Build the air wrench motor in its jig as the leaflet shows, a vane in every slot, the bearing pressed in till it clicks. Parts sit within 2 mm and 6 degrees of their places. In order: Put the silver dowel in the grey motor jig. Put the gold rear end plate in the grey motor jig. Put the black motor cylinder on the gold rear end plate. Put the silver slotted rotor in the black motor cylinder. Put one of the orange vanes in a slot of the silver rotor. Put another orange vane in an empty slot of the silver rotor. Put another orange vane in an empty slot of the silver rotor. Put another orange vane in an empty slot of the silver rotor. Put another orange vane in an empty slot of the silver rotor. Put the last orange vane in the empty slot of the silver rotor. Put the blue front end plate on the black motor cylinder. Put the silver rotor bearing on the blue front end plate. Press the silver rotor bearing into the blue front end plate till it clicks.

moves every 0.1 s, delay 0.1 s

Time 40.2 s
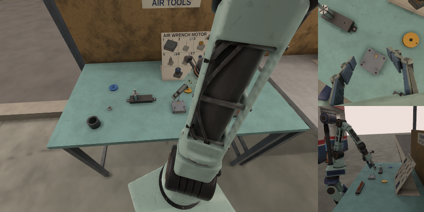C551 R530623377469590530569500572085e528502298

R525502541500513500500
R525503542501514500500
R523506538501513500500
R521511534501511500500
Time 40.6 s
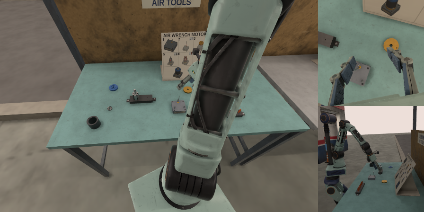C551 R541624395475590535582501557085e530507310

R516518528501509500500
R513523522501507499500
R509524514501505499500
R505524507501503500500
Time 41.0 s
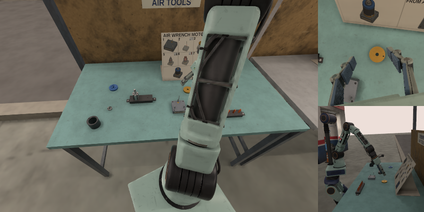C551 R548633407480590538589501546085e533514321

R502522504501502500500
R501519501
R500511500
hold
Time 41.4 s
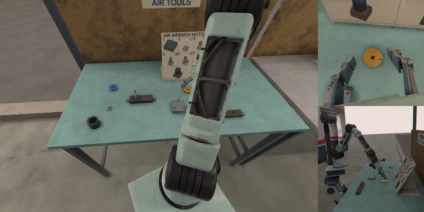C551 R549642408480590538590501544085e535517325

hold
hold
R500507500500502500500
R500514501500503500500
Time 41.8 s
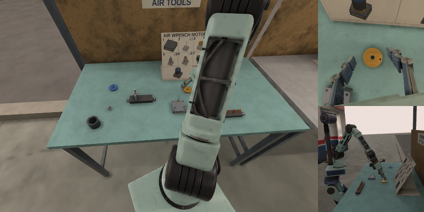C551 R549642408481590539590500544085e535517325

R500516501
R500513500501501500500
R499507499
hold
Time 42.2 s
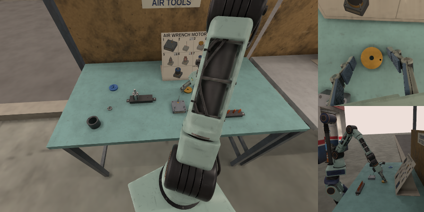C551 R549648408482590540591500541085e537520327

hold
R500500501500500500460
hold
hold
hold
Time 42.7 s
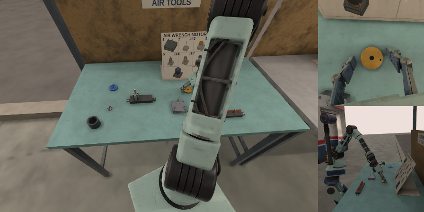C551 R549648408482590540591500542078e538520328

hold
hold
hold
hold
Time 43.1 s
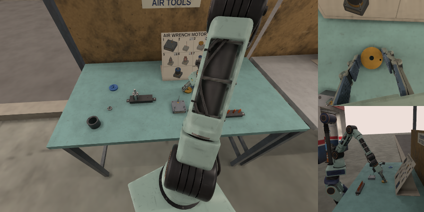C551 R549648408482590540591500541057e538520328

R500489499
R499476499500498500500
R498468496500495500500
R496467493500490500500
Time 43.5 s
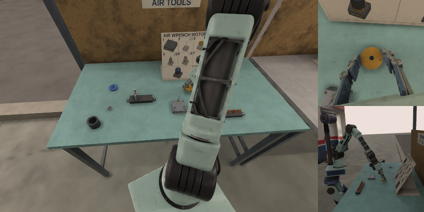C551 R548641408481590540590500544057e536518325

R494467487500483500500
R490469482500476500500
R488475478500471500500
R487482476499468500500
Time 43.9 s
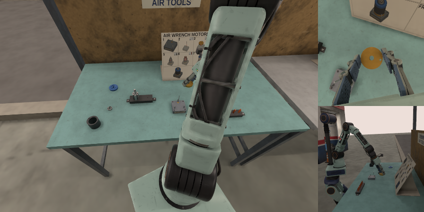C551 R544627400469590531569499572057e535511316

R488489476499467501500
R487492475500466501500
R487495475500467501500
R487496475500467500500
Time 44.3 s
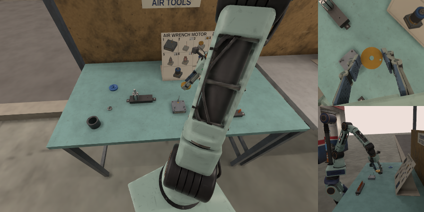C551 R539623389458590512526500597057e537511315

R487498475500468500500
R487498474500467500500
R488497475499468500500e502502502
R489498477499469500500
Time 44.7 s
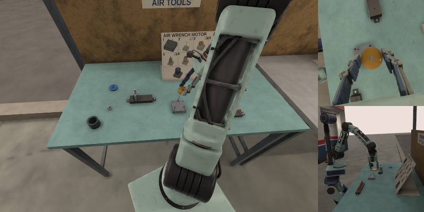C551 R533622378458590490477500597057e537512316

R491505481500474501500
R492512486500481501500
R496509492500490500500
R499503498
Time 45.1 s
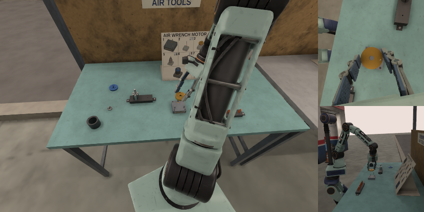C551 R530625371462590478450500586057e537513317

hold
hold
R501503500
R502507499
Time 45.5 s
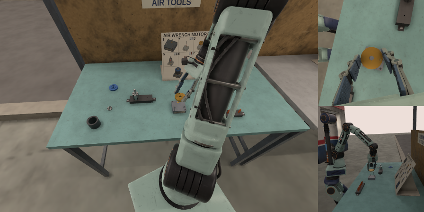C551 R530626372462590478450500586057e537513318

R501508499
R500506500
hold
hold
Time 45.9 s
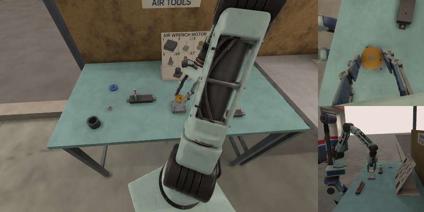C551 R530628371462590478450500586057e537514319

hold
hold
R500507500
R500515501
R500519501
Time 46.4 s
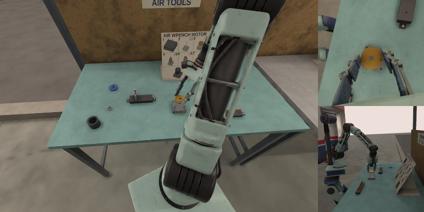C551 R530631371462590478450500586057e537514320

R500518501
R500514500500500500500
R500510500
R500506500
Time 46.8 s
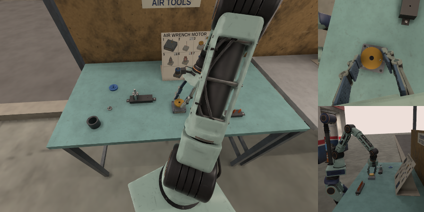C551 R530638372462590478450500586057e539518324

hold
hold
hold
R500502500
R500505500
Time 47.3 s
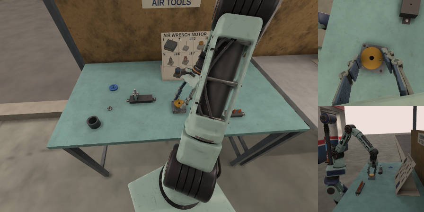C551 R530639372462590478450500586057e539518325

R500506500
R500506500
hold
hold
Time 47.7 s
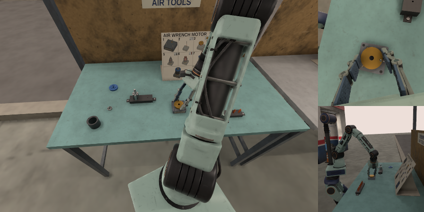C551 R530642372462590478450500586057e540519326

hold
R500500500500500500515
R500500500500500500514
hold
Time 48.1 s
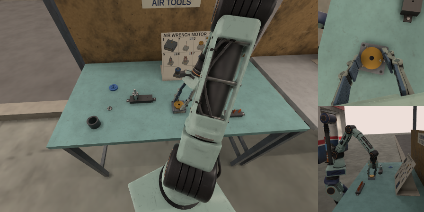C551 R530642372462590478450500586069e540519326

hold
hold
hold
R500489500
R500477500
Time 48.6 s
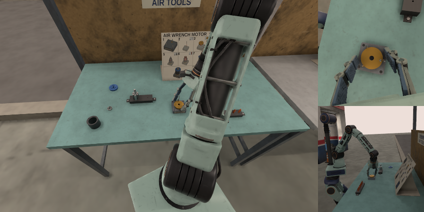C551 R530641372462590478450500586071e540519326

R500471500
R501470500500500500514
R504473501501503498500
R507479501502506496500
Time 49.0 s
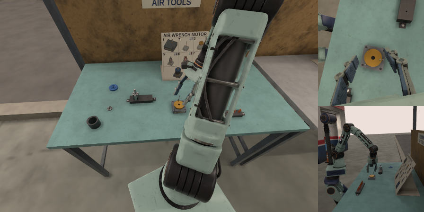C551 R531629372463590479451500587074e537514320

R510489502503509493500
R514496504504511491500
R516499503504512490500
R516500503503513489500
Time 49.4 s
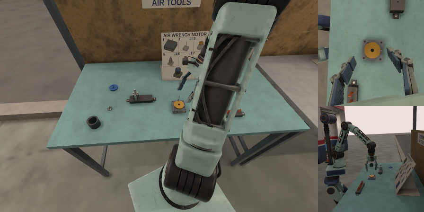C551 R537625373472596490466500594085e533508311

R515500503503513489500
R515500503503512489500
R516499503502512489500
R515499503501511490500
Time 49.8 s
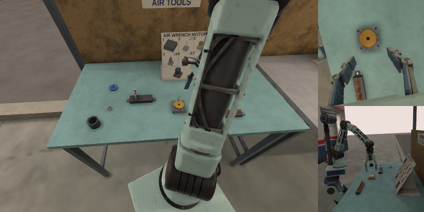C551 R543625374485599498483500598085e530506308

R508500502501506494500
hold
R500500500500500499500
hold
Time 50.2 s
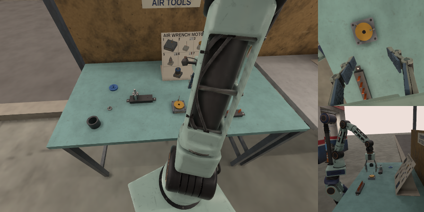C551 R546624375493600500491500600085e528506307

hold
R489495497500500501500
R477492494500500502500
R465494491499500503500
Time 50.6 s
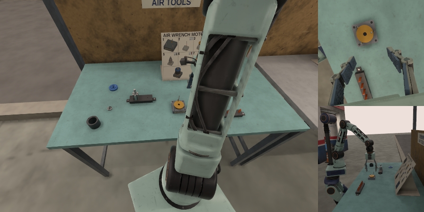C551 R541623374492600500491499600085e526504304

R456499490499501504500
R450502488500501504500
R447502487500500504500
R448501488499500505500
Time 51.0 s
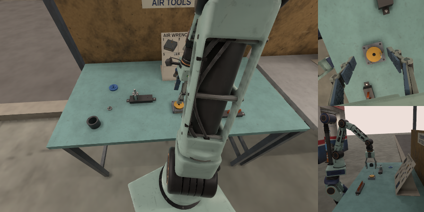C551 R523623369487599499492500600085e523503300

R448501488499500505500
R449502488499500505500
R448502487500500505500
R448501488500500505500
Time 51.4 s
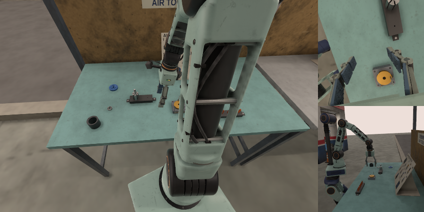C551 R497624363480598498492500600085e518501296

R447501487500500505500
R448502488499501505500
R448502487499501505500
R448501487500500505500
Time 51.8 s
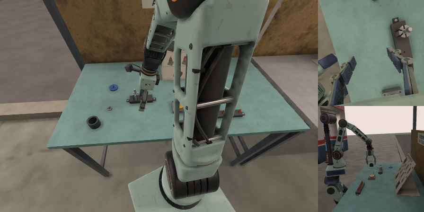C551 R477624358475597498493500600085e515501295

R448501487500500505500
R448501488500500505500e493502508
R447502488499500505500e492503509
R449502488499500505500
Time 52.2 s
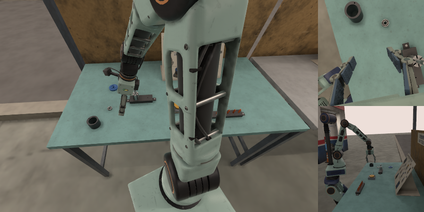C551 R454625352469595498493500600085e511502296

R447501488500500506500
R448501488500501506500
R450502488500501505500
R452506488500500504500
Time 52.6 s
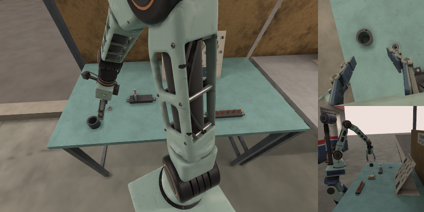C551 R431626347462592497493500600085e505504301

R459510490500500504500
R473516494
R488519498500500502500
R496513500
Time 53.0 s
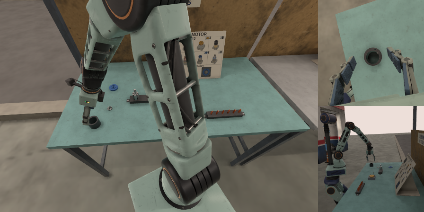C551 R416633343458591497493501600085e496509307

R500504501
hold
hold
hold
R502509500
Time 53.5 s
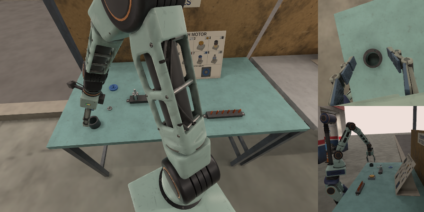C551 R415634343458591497493500600085e496509308

R504517500
R503519500500499500500
R501517500
R500516500
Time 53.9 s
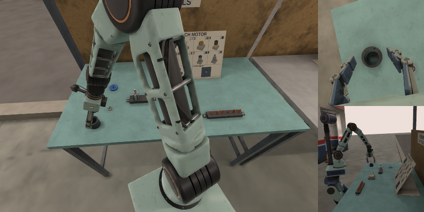C551 R416639343458591497493500600085e495512312

R500515500
R500508500
R500502500
hold
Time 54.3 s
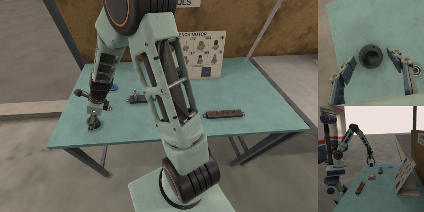C551 R416645343458591496492500600085e494514316

R500500500500500500460
R500500500
hold
hold
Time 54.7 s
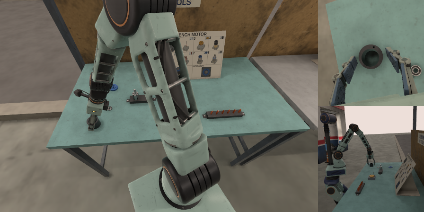C551 R416645343458591496492500600074e493514316

hold
hold
hold
hold
R501488500
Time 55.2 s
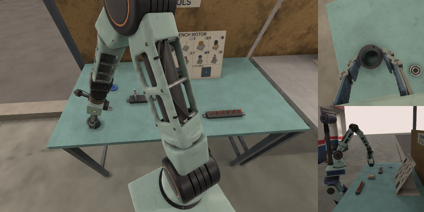C551 R416645343458591497492500600057e493514316

R504476501500501500500
R514469503500504500500
R526470506500507500500
R539477510500510500500
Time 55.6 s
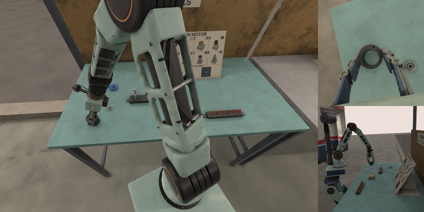C551 R421635344458591498497500600057e500507306

R548487511500512500500
R551492512500513500500
R553493513500513500500
R554493513500513500500
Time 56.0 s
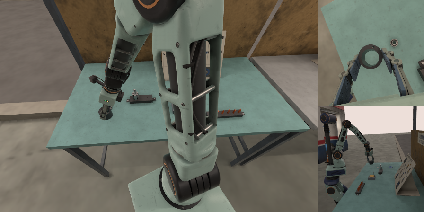C551 R442630349458590507515500599057e510502297

R552492512500513499500
R553492512500513499500
R553493512499513499500
R554493513499513500500
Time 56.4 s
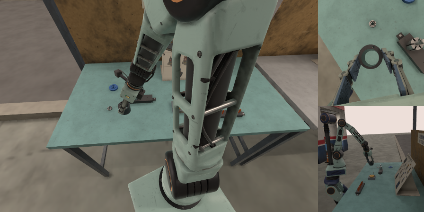C551 R462627354459590514532500595057e515500289

R554492513500514500500
R552493511500514499500
R552493512500513499500
R553493513500513499500
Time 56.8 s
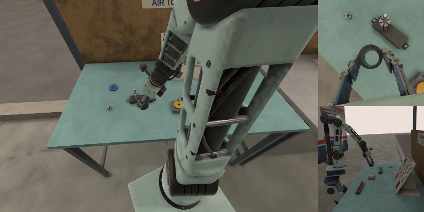C551 R488623360463590522553501585057e520498282

R553492513500513499500
R553492512500513499500
R553492513500513499500
R553493512500514500500
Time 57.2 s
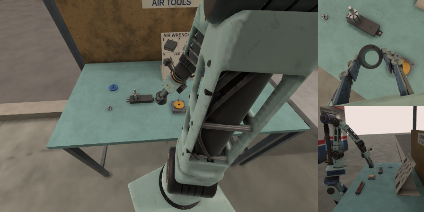C551 R508621364468590528567501574057e521498281

R548495511500513500500
R536502508500509499500
R523509506500505499500
R510509503500503499500
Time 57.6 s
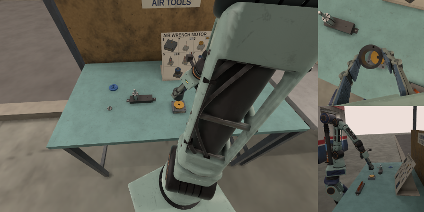C551 R528619369473590533579501561057e524499284

hold
hold
R500498499
hold
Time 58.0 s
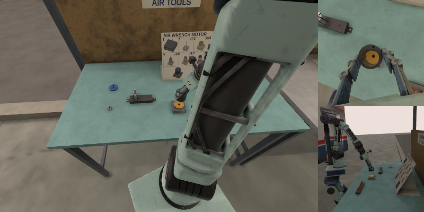C551 R531622370475591534581500559057e525499286

hold
R499503500
R499507501
R499508500
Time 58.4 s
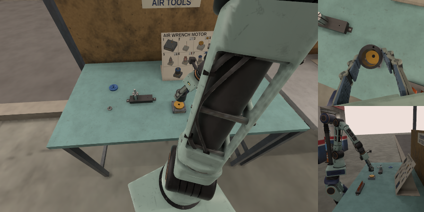C551 R531623370475591534581500559057e525499288

R500505499
R500502499
hold
hold
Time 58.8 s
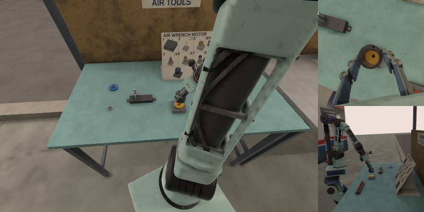C551 R530625370475591534581500559057e525500289

R500499500
R500500500
R500506500
R500512500e507502509
R500514500
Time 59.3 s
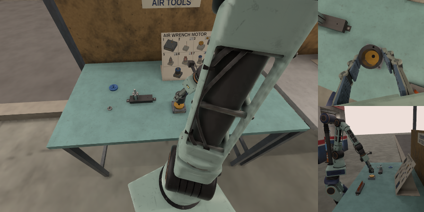C551 R530628370475591534581500559057e527500291

R501514500
R499513499
R500512499
R501509500
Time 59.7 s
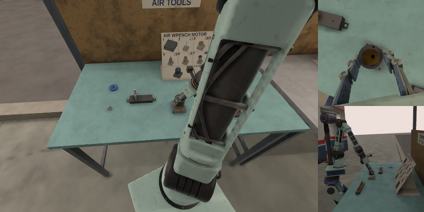C551 R530634370475591534581500559057e529502296

R500507500
hold
R500500499
hold
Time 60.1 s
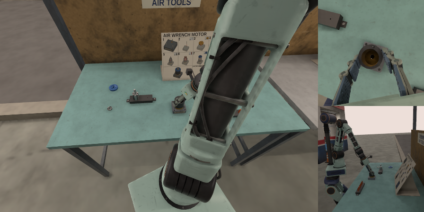C551 R530637370475591534581500559057e530503298

hold
R500498500
R500497500
hold
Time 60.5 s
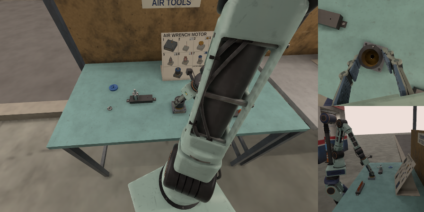C551 R530636370475591534581500559057e530502298

hold
R500500500
R500501500500500500514
R500501500
